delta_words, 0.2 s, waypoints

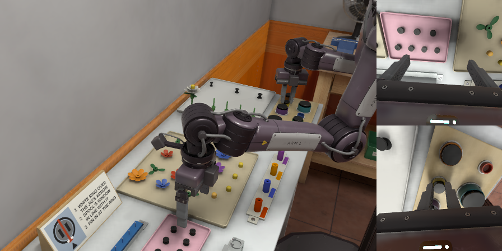R 408 620 1274, 0 100 0, 100 0 -2, 22. L 39 571 621, 0 100 0, 43 0 90, 110. Base. Camera 662, 2 51 86, 100 -5 0

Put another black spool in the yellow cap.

R away 1 tipaway 0 open 15 L right 0 tipaway 0
